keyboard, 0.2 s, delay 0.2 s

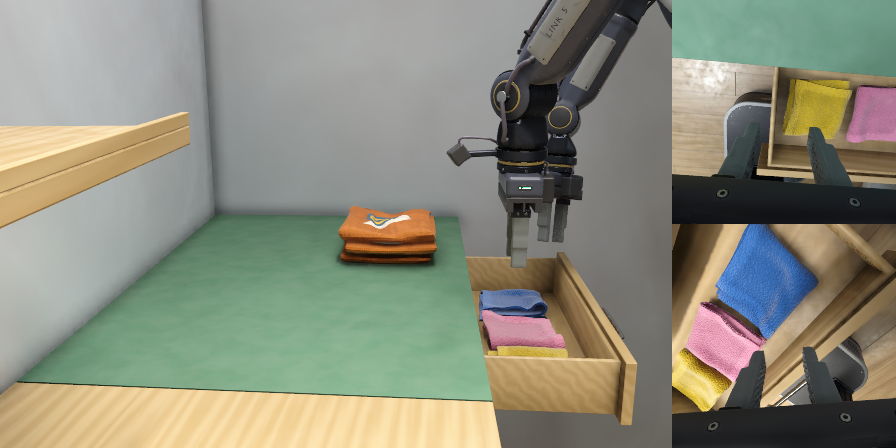R 408 371 1319, -10 97 -22, 80 21 56, 34. L 251 297 968, 0 100 0, 12 0 99, 44. Base. Camera 1192, 0 25 97, 100 2 0

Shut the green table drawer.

R> d21 f1 s9 k2 e6 j1 x3 L> a3 r5 s14
